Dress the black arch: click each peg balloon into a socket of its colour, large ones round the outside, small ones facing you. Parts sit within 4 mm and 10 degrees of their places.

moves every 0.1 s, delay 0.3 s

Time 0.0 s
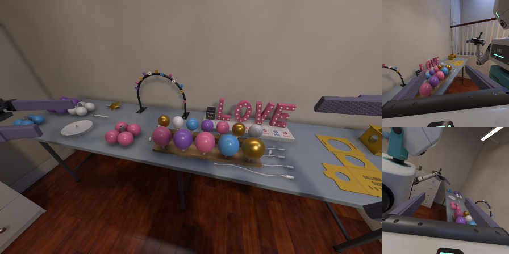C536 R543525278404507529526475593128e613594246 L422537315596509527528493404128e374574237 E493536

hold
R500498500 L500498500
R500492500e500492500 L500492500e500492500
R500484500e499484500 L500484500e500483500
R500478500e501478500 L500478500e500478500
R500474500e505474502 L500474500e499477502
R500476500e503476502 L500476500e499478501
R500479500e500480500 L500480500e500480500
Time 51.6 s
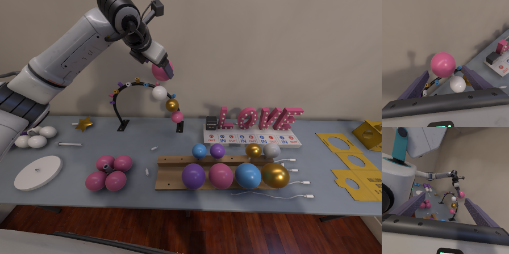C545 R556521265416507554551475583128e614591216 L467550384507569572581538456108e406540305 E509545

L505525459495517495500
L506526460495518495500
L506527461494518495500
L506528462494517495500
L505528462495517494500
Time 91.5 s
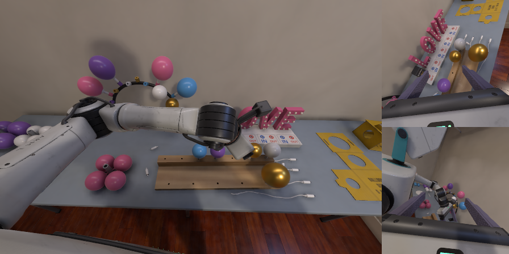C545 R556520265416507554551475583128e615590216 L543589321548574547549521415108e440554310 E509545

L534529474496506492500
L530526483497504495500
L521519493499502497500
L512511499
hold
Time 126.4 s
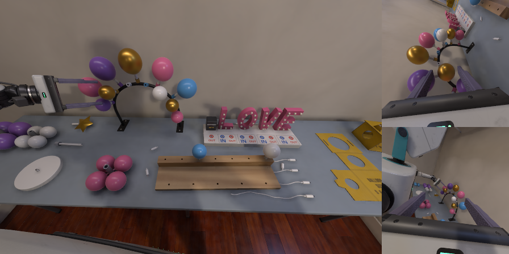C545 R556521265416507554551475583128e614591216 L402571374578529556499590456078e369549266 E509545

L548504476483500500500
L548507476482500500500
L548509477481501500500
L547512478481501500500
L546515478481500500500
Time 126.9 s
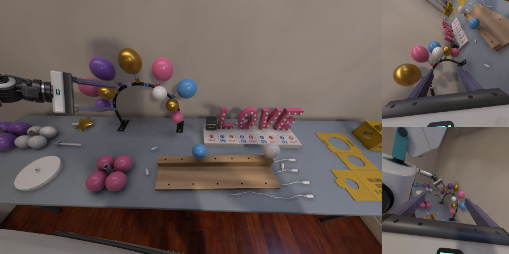C545 R555521265416507554551475583128e613591216 L427570361578543546498574433078e365540255 E509545

L546517478481500500500
L546519479481500500500
L545521479481500501500
L544523479481500501500e514513525
L543524480482500500500e516511526
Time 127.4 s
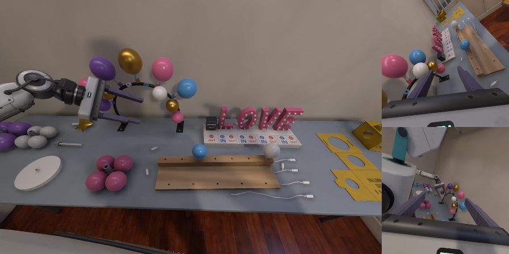C545 R556521265416507554551475583128e613591216 L451577350577556529498549413078e367545262 E509545

L542526480482500500500e518515525
L542528481483500500500
L540530483487500500500
L537529485491500500500
L528522490
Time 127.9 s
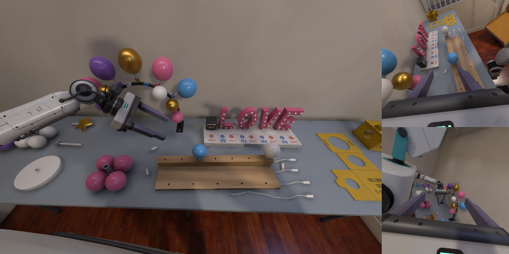C545 R556521265416507554551475583128e614590216 L478592337577564505497512401078e375552276 E509545

L517515495499500500500
L507507498
L502502499
L500500500
hold
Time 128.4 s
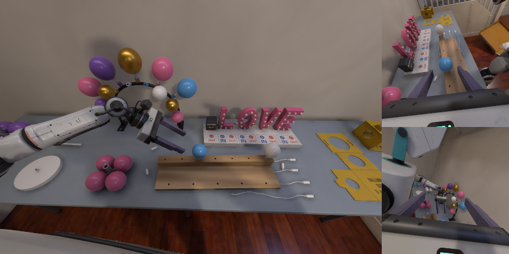C545 R556521265416507554551475583128e614590216 L493604331577564497497500400078e384561284 E509545

hold
hold
L507505500
L515512499
L524520499
L530526499
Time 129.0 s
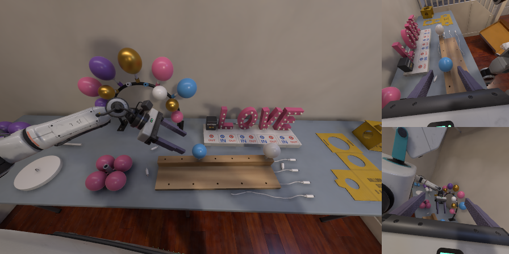C545 R556521265416507554551475583128e614590216 L494604331577564498497500400078e385561284 E509545

L531527498
L527523499
L520517500500499500500
L514512500
L507506500
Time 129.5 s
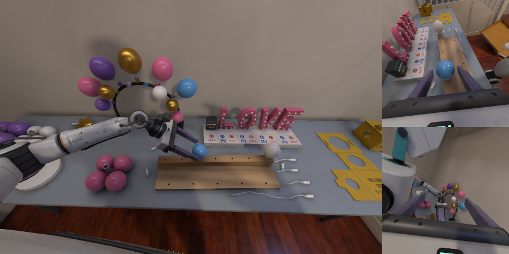C545 R556521265416507554551475583128e614590216 L508616330577564497496500400078e394568289 E509545

hold
hold
L500500500500500500480
hold
hold
hold
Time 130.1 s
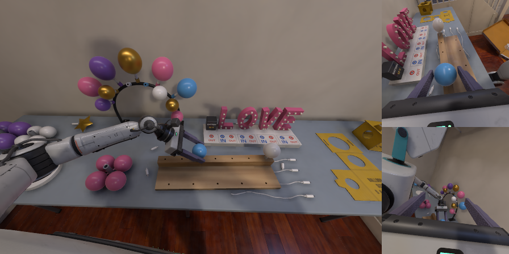C545 R556521265416507554551475583128e614590216 L513621330577564498497500400078e399571291 E509545

hold
hold
hold
L500500500500500500493
L500500500500500500504
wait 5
L500492500
L499482500
L493475501
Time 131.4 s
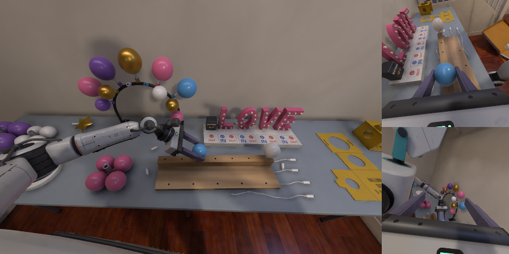C545 R556521265416507554551475583128e614590216 L513621330577564498497500400062e399571291 E509545

L486470503502501500500
L476466505507503501500
L468463508511504502500e475475491
L465464509514504502500
L466467509516505502500
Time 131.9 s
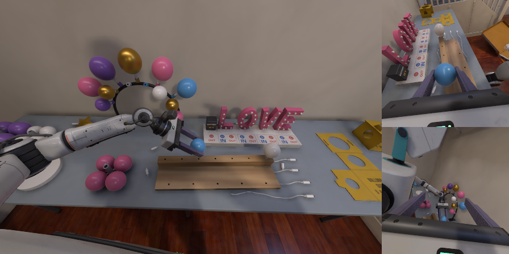C545 R556521265416507554551475583128e614590216 L511612331577564498497501400062e395567291 E509545

L467469510517505502500
L467469511518505503500
L467470512518505503500
L467471512517505503500
L466471514517505503500
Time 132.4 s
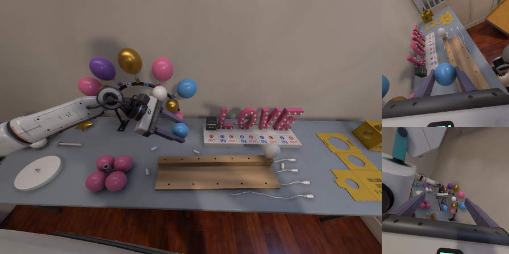C545 R556521265416507554551475583128e613591216 L492592336574566511489529405062e382555283 E509545

L466471516518505502500
L466473517518505502500
L466474519517505503500
L467476523517505503500
L468478527518505503500
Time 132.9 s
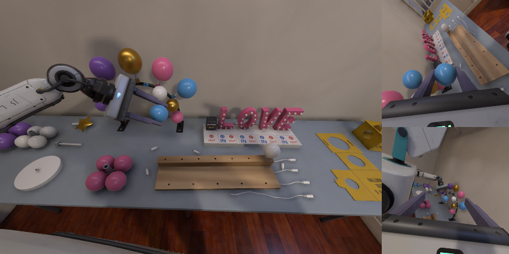C545 R556521265416507554551475583128e613591216 L473575343573563527478559422062e372547272 E509545

L470484534517505502500
L473490540516504502500
L481500544513503502500
L489507543508502502500
L496509533504500501500e514508521
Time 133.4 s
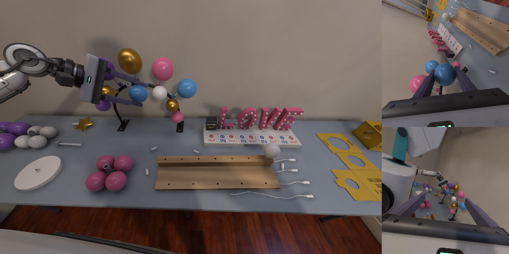C545 R556521265416507554551475583128e614591216 L454562358573556539468579448062e370544268 E509545

L499508521e509503513
L500505510e504501506
hold
R500500500
hold
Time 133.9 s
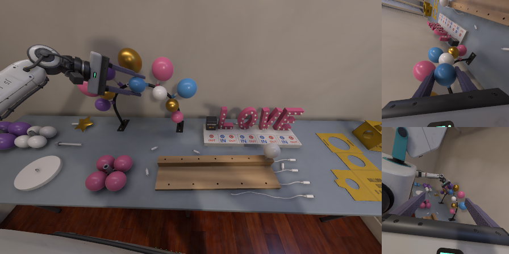C545 R556521265416507554551475583128e614591215 L449564376574551544465585460063e376549278 E509545

L500501500
L500502502
L500503504
L500503507
L500504508500500500490
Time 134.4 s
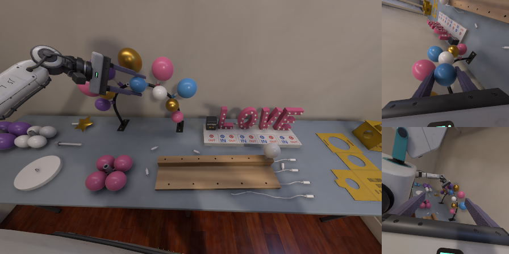C545 R555521265416507554551475583128e614590216 L449565378573551545465585460064e376549278 E509545

L500505510
L500507511
L499506508
L498506506
L498507508
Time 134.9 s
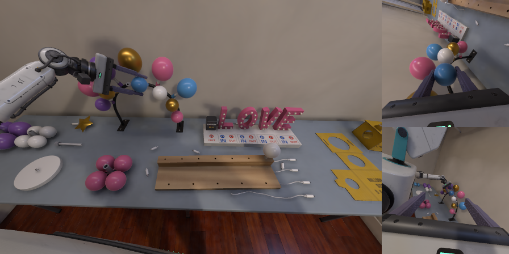C545 R555521265416507554551475583128e614590216 L449567382573551544465585460063e379550281 E509545

L498508509
L498509510
L498510511
hold
hold
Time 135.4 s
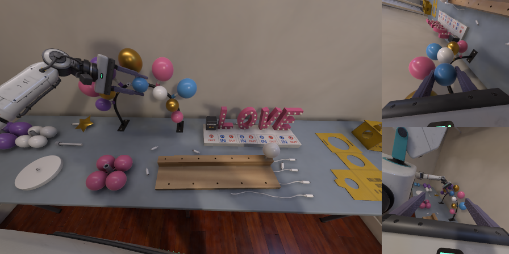C545 R555521266416507554551475582128e614591217 L449567383574551544465585461063e380551284 E509545

L498507508
L499505505
L499503503
L499502502499499501515
hold
L500502502
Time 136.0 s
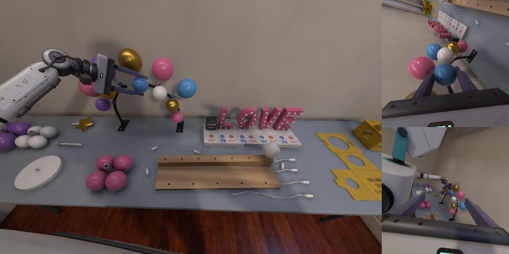C545 R555521266416507554551475582128e614591216 L449567383574551544465585461063e380551283 E509545

hold
hold
L500499500
L499498499
L494496496
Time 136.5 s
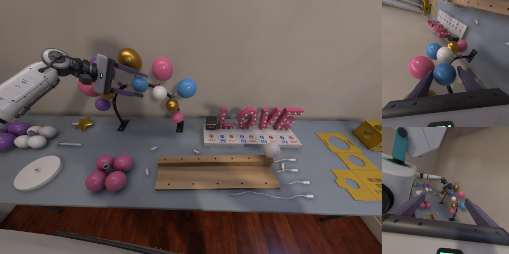C545 R556521265416507554551475583128e614590216 L449568383574551544465585461078e380551282 E509545

L487491492
L480486487
L477483484
L485486483
L500492482499500500500
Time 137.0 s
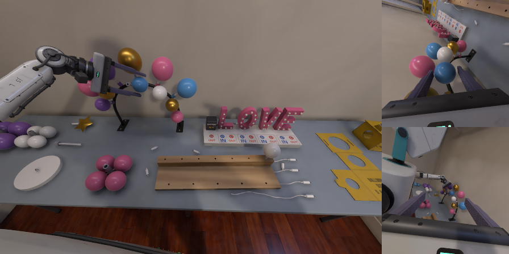C545 R555521265416507554551475583128e614590216 L447566382573552544464584460078e378550281 E509545

L519500480497499499500
L535507478495499499500
L544511478492498498500
L547513480489497497500
L548514481487497497500
